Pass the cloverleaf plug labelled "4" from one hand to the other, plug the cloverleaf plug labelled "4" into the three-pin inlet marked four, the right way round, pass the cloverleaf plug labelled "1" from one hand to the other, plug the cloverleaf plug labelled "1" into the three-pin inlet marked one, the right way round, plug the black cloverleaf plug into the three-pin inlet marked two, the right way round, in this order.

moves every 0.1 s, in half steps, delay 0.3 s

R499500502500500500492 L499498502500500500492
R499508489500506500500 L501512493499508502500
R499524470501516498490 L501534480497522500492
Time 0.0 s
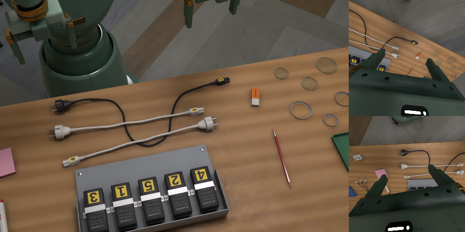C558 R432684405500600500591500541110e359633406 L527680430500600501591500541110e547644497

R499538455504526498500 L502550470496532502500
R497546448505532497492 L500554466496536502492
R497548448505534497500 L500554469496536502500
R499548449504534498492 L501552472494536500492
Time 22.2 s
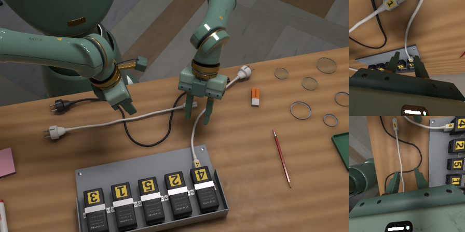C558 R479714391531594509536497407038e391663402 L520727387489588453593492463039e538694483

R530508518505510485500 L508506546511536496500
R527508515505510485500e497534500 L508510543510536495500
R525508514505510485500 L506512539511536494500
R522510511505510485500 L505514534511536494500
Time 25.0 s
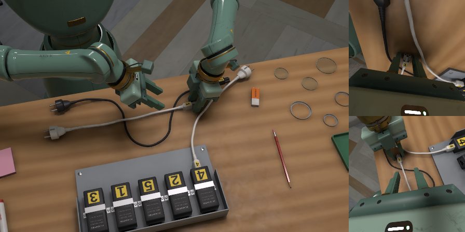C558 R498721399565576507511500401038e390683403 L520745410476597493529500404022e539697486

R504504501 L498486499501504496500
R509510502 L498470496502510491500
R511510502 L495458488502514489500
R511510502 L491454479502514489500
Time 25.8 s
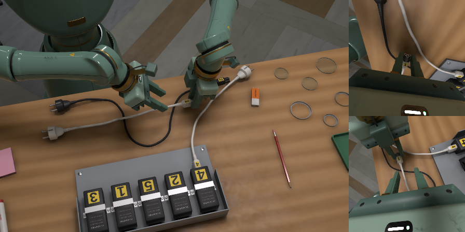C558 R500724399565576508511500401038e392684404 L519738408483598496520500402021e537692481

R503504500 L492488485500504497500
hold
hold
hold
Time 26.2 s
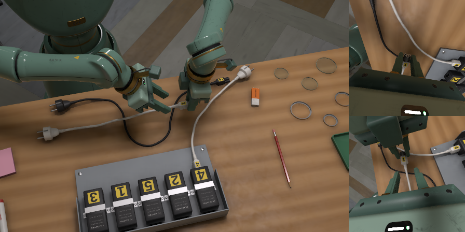C558 R502726399565576508512500401038e394685405 L517733402489599499513501401021e533688473

hold
hold
hold
hold
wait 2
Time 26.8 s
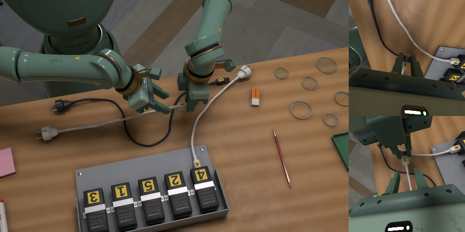C558 R502726399565576508512500401038e394685405 L516732401489599499512500401021e532687473

hold
R515506505503500500497
R532512506504500501495
R536516507504500501500
R532518506
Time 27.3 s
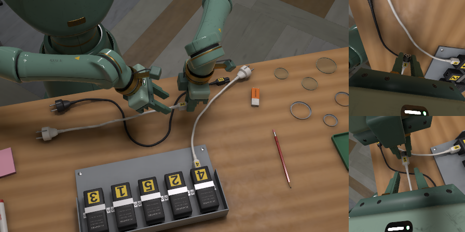C558 R502726399565576508512500401038e394685405 L516732401489599499512500401021e532687473

R525516505503500500500
R519512506
R510506503
hold
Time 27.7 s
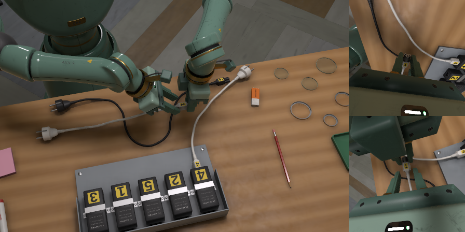C558 R509730400564576511512503401033e402686409 L516732401489599499512500401021e532687473

hold
R500500500500500500467
hold
hold
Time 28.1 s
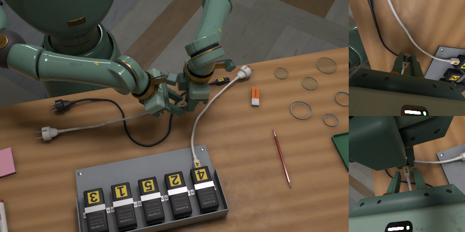C558 R511732401564576512512504401033e405687411 L516732401489599499512500401021e532687473

hold
L500498500500500500518
hold
R500498503
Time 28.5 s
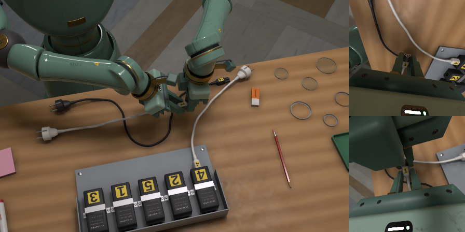C558 R511732401564576511512504401020e405687411 L516732401489599499512500401021e532687473

hold
L502498501
L517490504
R497498497500502500500 L534480506498500499500
R486498483500514500500 L545474509500498494500
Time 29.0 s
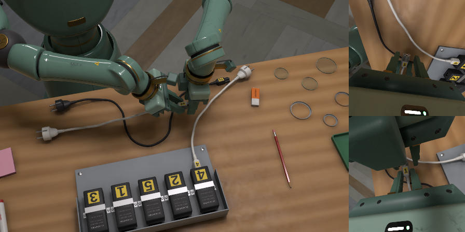C558 R512732401564576512513505401020e406687411 L516732401489599499512500401039e532687473

R473498467500528503500 L546474513502496489500
R464496459502536504500 L541476517504494483500
R463496460502536504500 L536480520507494477500
R463498460500536503500 L532486525507494474500
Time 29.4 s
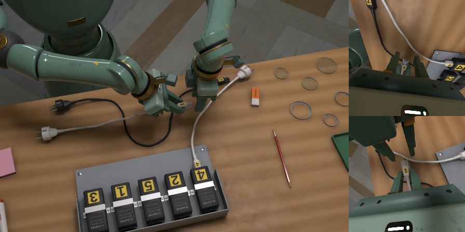C558 R511732400565576509508505400020e404687410 L523729402491600499513500401039e534685474

R463498463500536503500 L525490529507494474500
R462496465502536504500 L518494534507494474500
R462498465500536506500 L513498537507492474500
R463498466500536506500 L507504541505492475500
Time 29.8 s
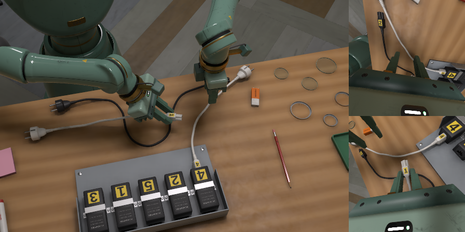C558 R503731391563577493482505402020e397686406 L531725406506600502517501401039e537681476

R463498466502536504500 L505510544507494477500
R463500466502536504500 L503516545508494475500
R462502467500536503500 L501520545508492475500
R464502469499536504500 L500524543505492475500
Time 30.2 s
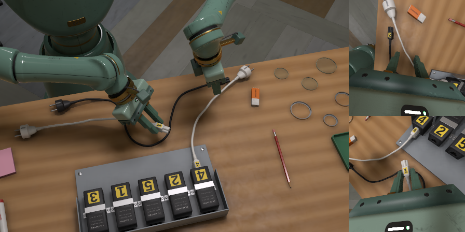C558 R495731383556579477457505410020e392684404 L534725414525597507522501403039e540679479

R465502467500536506500 L502526541505494475500
R468506467502536504500 L507528535507494477500
R468508467502536504500e507486501 L511528528507494480500
R466510466500536506500e510478501 L511524520506494484500
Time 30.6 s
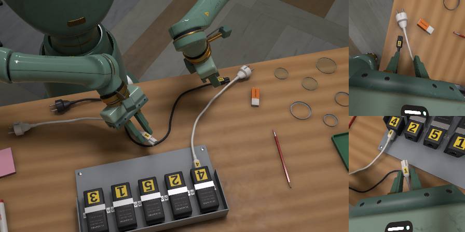C558 R487732376547581464434505425020e390683403 L534729423542590513527501404039e542677482

R467508464499536504500e516474500 L511518515503496487500
R469512465500536503500e517478502 L508512507502498491500
R469512465502536504500e520478504 L503504503
R468512467502536504500e522482505
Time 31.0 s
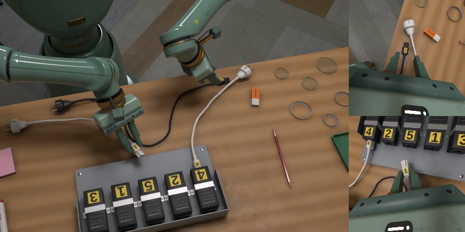C558 R480733368533583455417503445020e391680403 L536735429554582518531500405039e542678482

R471508470500534503500e520490507
R482506482500522503500
hold
hold
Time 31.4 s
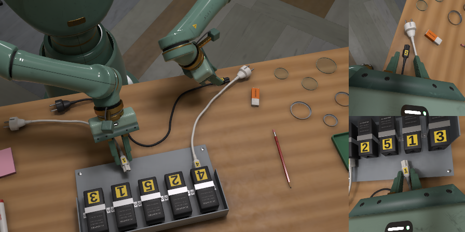C558 R474736361518584448405501468020e394675403 L538736430557580519532500405039e541679481

hold
R497506497498500499500
R495512493500502497500
R495512490500502497500
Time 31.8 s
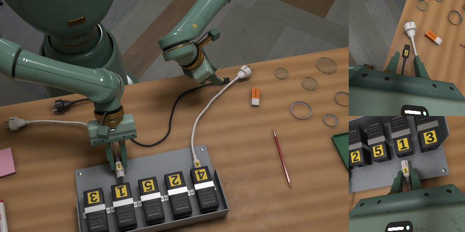C558 R472738358512584447402500478020e396675404 L538736430557580519532500405039e541679481

R498508487
R501502490498500499500
R502500494
hold
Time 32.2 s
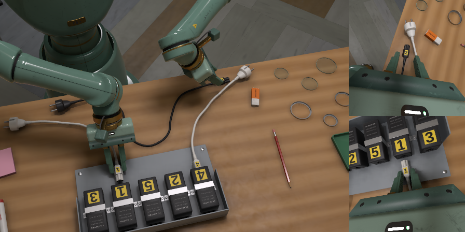C558 R471740356513584447402501479020e396677404 L538736430557580519532500405039e541679481

hold
R499498502
hold
hold
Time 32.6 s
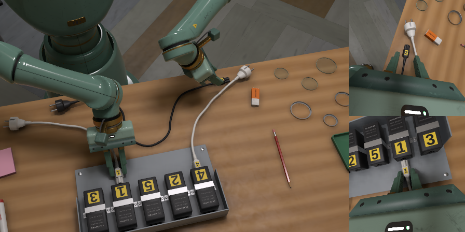C558 R471740355513583446402501479020e396677405 L538736430557580519532500405039e541679481

R498498499
R498498496
R500498494
R501498493
R502498491
R503498487
R503498481
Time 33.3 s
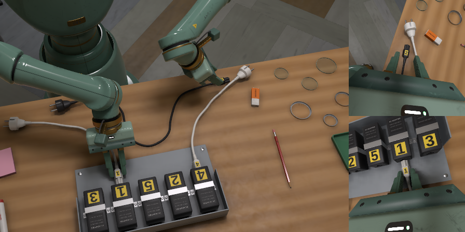C558 R471740354513583446402501479020e396678405 L538736430557580519532500405039e541679481

R504500477
R505502475
R504500477
R504500477
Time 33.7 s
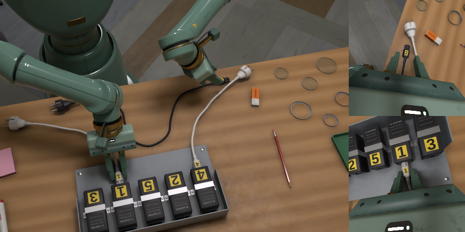C558 R472740352513584447402501478020e398678406 L538736430557580519532500405039e541679481

R501500480
R499498492
R497496503
R498494506
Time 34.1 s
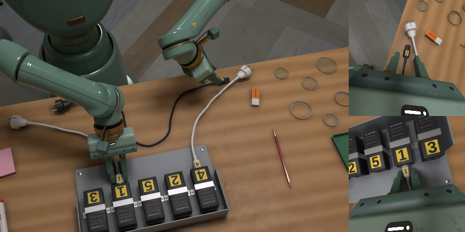C558 R472740350512585448402501479020e401679407 L537736430557580519532500405039e541679481

hold
hold
R500498497
R502500491
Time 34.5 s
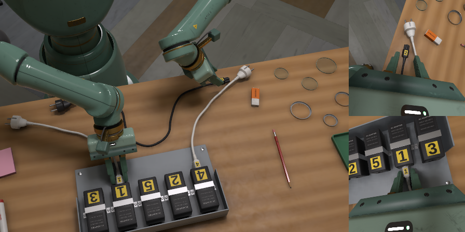C558 R472740350513584447402501478020e399678406 L538737429557580519532500405039e541679481

R503500487
R503500484
R503502481
R503502479
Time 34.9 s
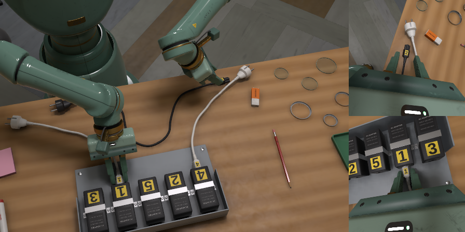C558 R472740350513584447402501478020e400679407 L537736430557580519532500405039e541679481

hold
R503502481 L500502497
R501500493
R499496502
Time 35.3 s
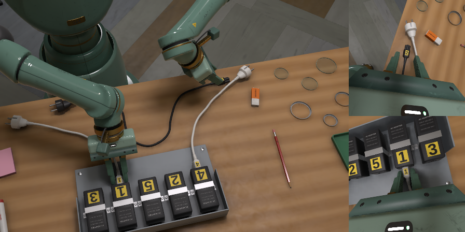C558 R472740349512584448402501479020e401679407 L537736430557580519532500405039e541679481

R497496503
hold
R500496503
L499498502
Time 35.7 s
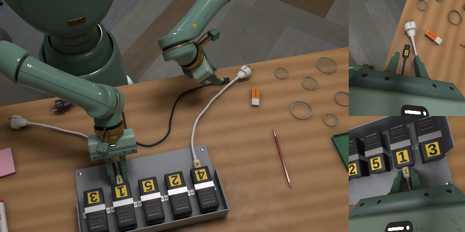C558 R472740349513584447402501478020e400679406 L538737430557580519532500405039e541679481

L502502501500500500489
L506518505
L512534508
L515536510
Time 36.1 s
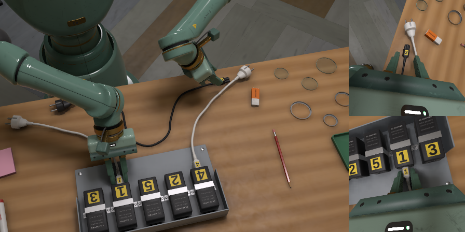C558 R472740349513584447402501478020e400679406 L537736430557580519532500405039e541679481

R497496503 L513526509e502528513
L509514505
hold
hold
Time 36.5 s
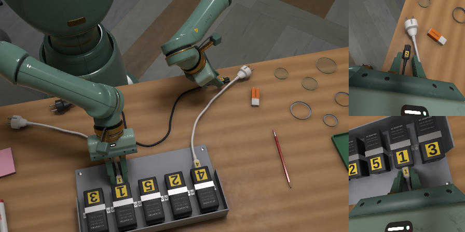C558 R472740349513584447402501478020e400679406 L540742431557580520532501405028e541683483

R499496504500500500518 L499498502500500500473
hold
hold
hold
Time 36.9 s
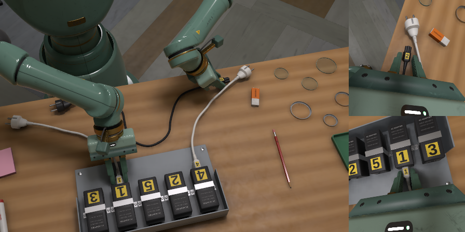C558 R472740349513583447402501478020e400679406 L541744431557580519532500405027e542685484

R497496500 L500496500
R495478503 L497482497500510500500
R488456508 L492466491498522499500
R474442512 L487460481498532499500
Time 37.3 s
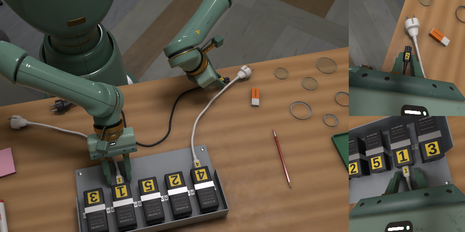C558 R472740350513584447402501478038e399678406 L541744431557580520532500405021e541685484

R458440512 L482464474500536500500
R444446510 L478472468500538500500
R434454506 L473476461500538500500
R432466505 L468480454500538500500
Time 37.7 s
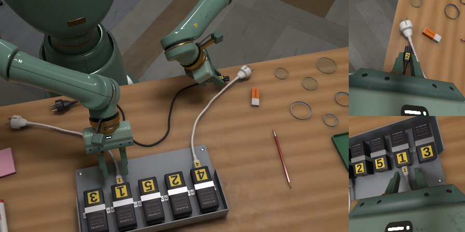C558 R470732351513583446402501478038e395673403 L539739429559580511518500402021e543683485

R435476505 L464482450500540500500
R442484503 L461486448498540499500
R452488501 L460488445498540499500
R472494502 L459490441500538500500
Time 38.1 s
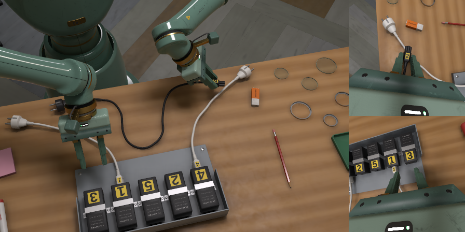C558 R457722353513583446402502478038e380666399 L534733421560580495491500400021e542685484

L457494437499538502500
R499500502 L458498435497540500500
L455498435497540500500
L457500434499540502500
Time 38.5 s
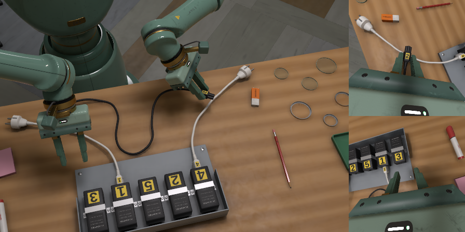C558 R447720353513583446402502478038e370664398 L526731409556580478463501407021e538687479

L460502434499540502500
L461504435497540500500
L463506436498538499500
R499498502 L467508437500538500500
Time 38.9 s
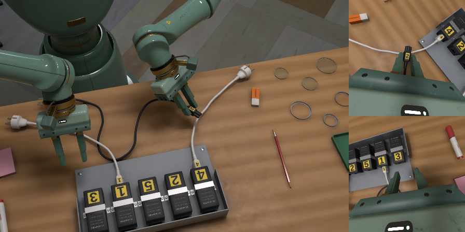C558 R447720353513583446402501478038e370664398 L516731394547580463438501422021e532689474

L473508440499540502500
L479510442497540500500
L482510445497540500500
L488512450499538502500
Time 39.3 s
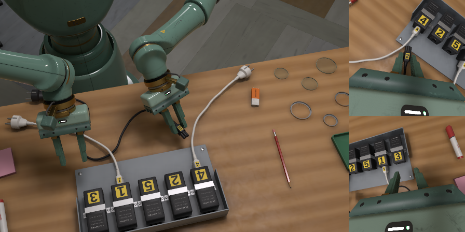C558 R447720353513583446402501478038e370664398 L509733381535580452418501442021e527690469

L494510458499536502500
L498504475499522502500
hold
L500498500
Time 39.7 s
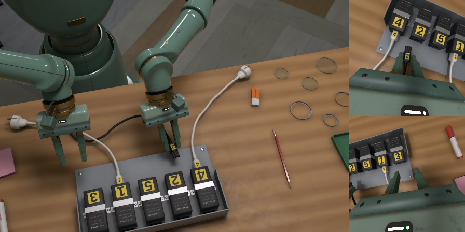C558 R447720353513583446402501478038e370664398 L505736369520580444405501468021e523690466

hold
L502500501
hold
hold
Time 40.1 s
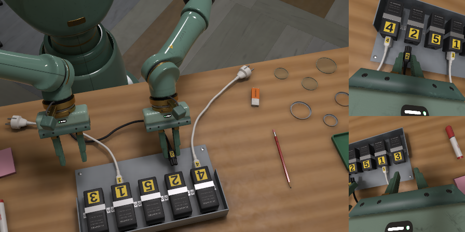C558 R447720353513583446402501478038e370664398 L504736365514580442403500477021e522690465

L499498502500502500500
hold
hold
hold
